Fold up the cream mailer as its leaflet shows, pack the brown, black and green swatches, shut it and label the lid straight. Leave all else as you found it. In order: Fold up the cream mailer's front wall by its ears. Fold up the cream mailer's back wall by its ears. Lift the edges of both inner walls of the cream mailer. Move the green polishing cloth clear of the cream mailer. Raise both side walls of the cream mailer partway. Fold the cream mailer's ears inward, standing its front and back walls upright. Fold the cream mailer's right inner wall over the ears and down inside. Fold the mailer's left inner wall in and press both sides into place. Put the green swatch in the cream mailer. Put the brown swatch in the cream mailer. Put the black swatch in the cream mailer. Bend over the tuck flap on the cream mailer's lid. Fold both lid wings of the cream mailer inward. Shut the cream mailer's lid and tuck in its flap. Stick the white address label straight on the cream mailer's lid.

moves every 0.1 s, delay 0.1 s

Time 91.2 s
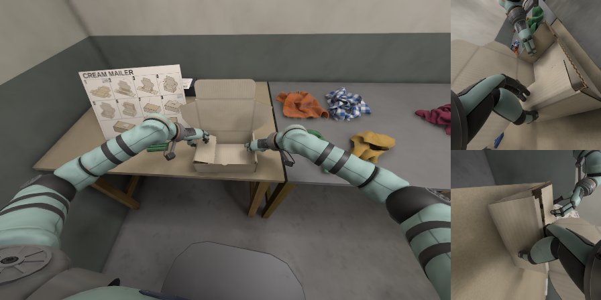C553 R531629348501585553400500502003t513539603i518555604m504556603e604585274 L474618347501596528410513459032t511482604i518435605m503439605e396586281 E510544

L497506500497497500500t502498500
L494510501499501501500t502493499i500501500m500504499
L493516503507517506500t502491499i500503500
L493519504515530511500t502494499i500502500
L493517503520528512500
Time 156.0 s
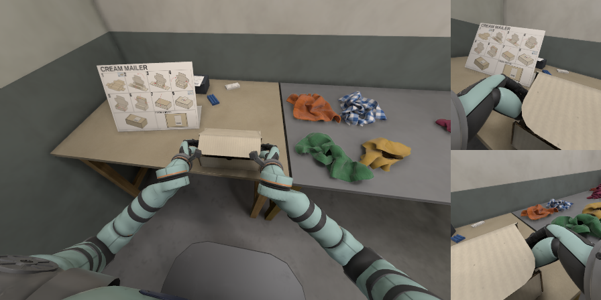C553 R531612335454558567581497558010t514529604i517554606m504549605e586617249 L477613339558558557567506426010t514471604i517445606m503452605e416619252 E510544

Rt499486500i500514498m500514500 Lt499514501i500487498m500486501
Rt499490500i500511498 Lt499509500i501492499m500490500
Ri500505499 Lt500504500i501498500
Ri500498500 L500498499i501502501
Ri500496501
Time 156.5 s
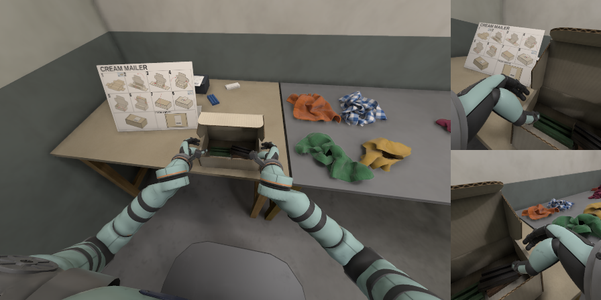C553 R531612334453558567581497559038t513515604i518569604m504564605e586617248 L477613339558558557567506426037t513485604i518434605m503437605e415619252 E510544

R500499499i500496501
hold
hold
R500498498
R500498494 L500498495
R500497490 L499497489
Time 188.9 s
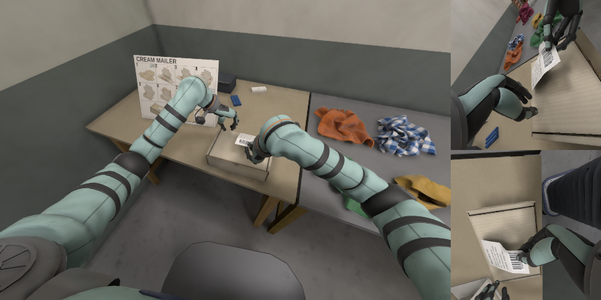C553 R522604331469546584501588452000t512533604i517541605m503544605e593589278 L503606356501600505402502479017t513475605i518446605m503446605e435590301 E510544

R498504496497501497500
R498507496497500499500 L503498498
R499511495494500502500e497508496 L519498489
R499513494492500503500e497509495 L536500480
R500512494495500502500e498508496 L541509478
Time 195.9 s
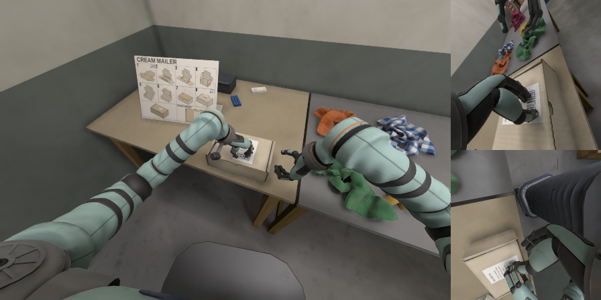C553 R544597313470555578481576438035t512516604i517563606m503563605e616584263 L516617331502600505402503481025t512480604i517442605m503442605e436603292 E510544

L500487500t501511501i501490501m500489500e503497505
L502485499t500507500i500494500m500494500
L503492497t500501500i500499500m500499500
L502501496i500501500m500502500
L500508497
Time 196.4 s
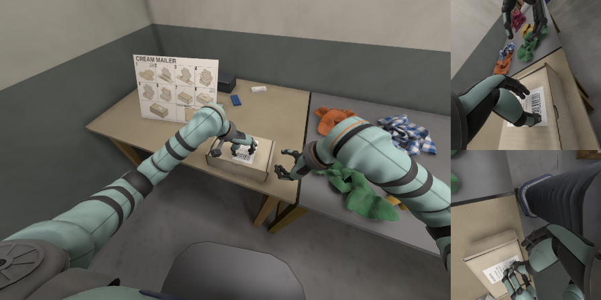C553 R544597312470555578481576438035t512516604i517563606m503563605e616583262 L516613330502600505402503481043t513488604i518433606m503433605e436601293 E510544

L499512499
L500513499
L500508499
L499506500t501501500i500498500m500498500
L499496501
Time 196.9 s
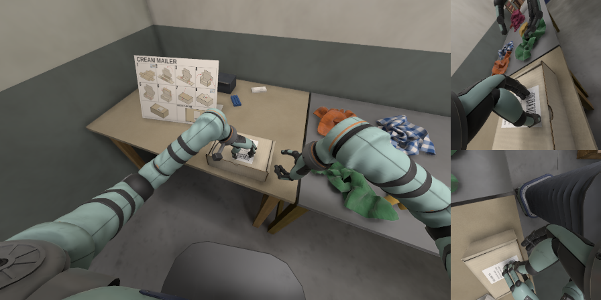C553 R544597313470555578481576438035t512516604i517563606m503563605e616584263 L517616330502600505402503481042t511488604i517434606m503434605e437603292 E510544

L500486503t502501500
L505484517
L510491528e519488512
L508501519
L502508505
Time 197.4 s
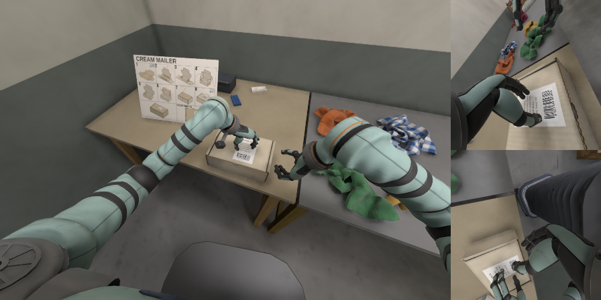C553 R544597312470555578481576438035t512516604i517563606m503563605e616584262 L520612338502600504402502481045t513489604i518432606m503432605e440599296 E510544

L499512500
L499512499
L499507499
L499505499t500501500i500498500m500498500
L499496500t500502501
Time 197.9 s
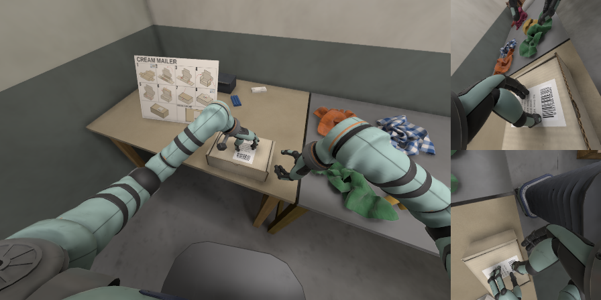C553 R544597313470555578481576438035t512516604i517563606m503563605e616584263 L520616339502600505402503481045t512489604i517432605m503432605e442600295 E510544

L500486502i501498500
L505484515i501499500
L509491526
R500498498 L507500518i500501500
L502508505
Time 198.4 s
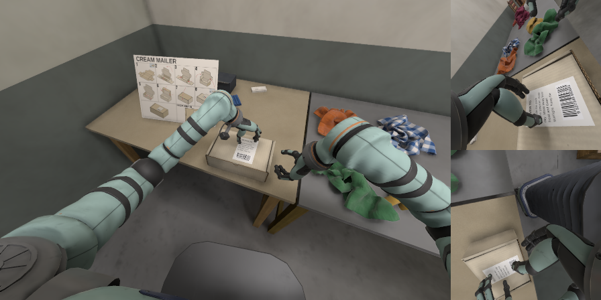C553 R544597312470555578481576438035t512516604i517563606m503563605e616584262 L522612346502600504402502481049t512491605i518430606m503431605e445595299 E510544

L499512499
L499512498
L499507499
L499505500t501502500i500497500m500497500
L499492501t502503500e502500500
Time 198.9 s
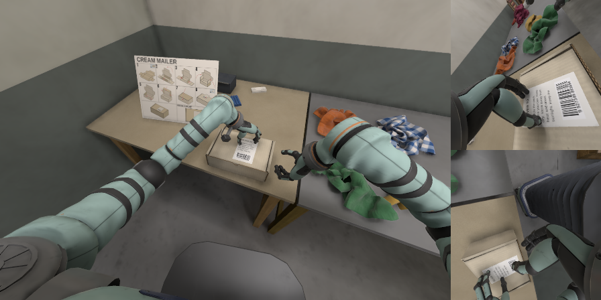C553 R544597313470555578481576438035t512516604i517563606m503563605e617584263 L523616347501600505402502481048t511491605i518431606m503430605e446596299 E510544

L497478501t503503500i500496500m500498500
L488470501t501501500i500499500
L476471502
L471472504
L472474505
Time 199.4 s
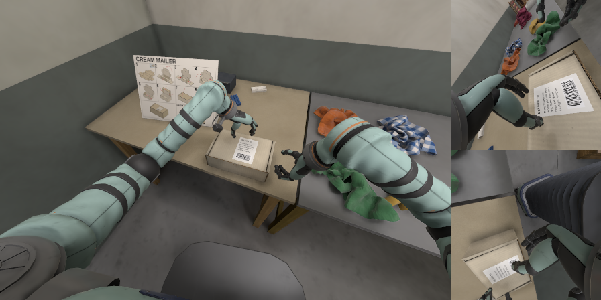C553 R544597312470555578481576438035t512516604i517563606m503563605e616584262 L516604348502600505402503481054t513494605i518428606m503428605e442592301 E510544

L474476505
L476479505
L484485503
L493492500
hold
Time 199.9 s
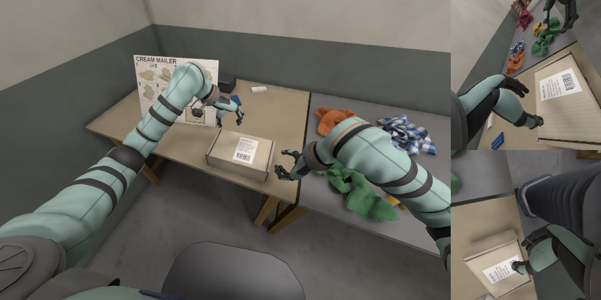C553 R544597312470555578481576438035t512516604i517563606m503563605e617584262 L504594350502600505402503481053t513494605i518428606m503428605e433586303 E510544

hold
hold
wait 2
R499498498 L499499499
hold
L499499499
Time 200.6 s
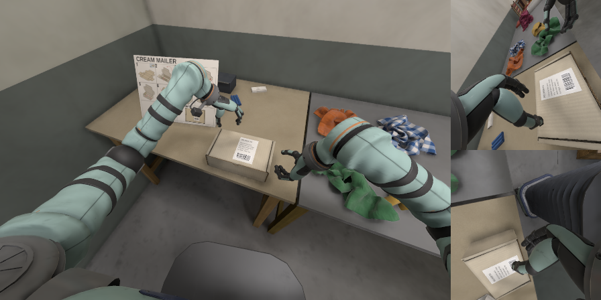C553 R544597312470555578481576438035t512516604i517563606m503563605e617584262 L504594350502600505402503481053t513494605i518428606m503428605e432585304 E510544

hold
hold
hold
hold
hold
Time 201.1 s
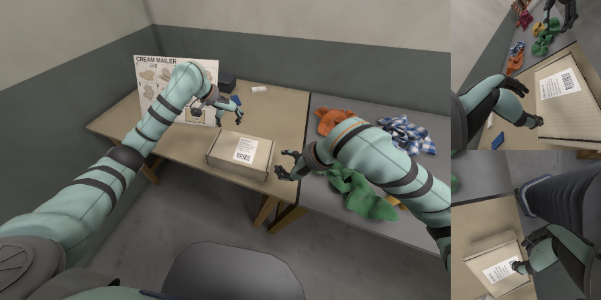C553 R544597312470555578481576438035t512516604i517563606m503563605e617583262 L504594350502600505402503481053t513494605i518428606m503428605e432585304 E510544

hold
hold
hold
hold
hold
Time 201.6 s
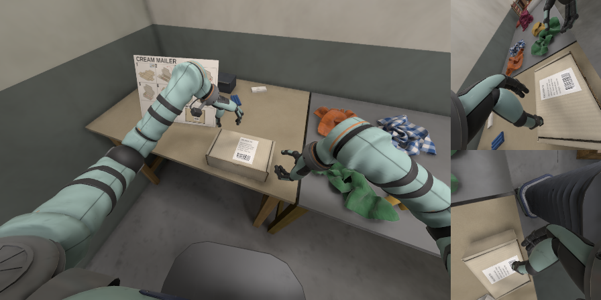C553 R544597312470555578481576438035t512516604i517563606m503563605e617583262 L504594350502600505402503481053t513494605i518428606m503428605e432585304 E510544

done
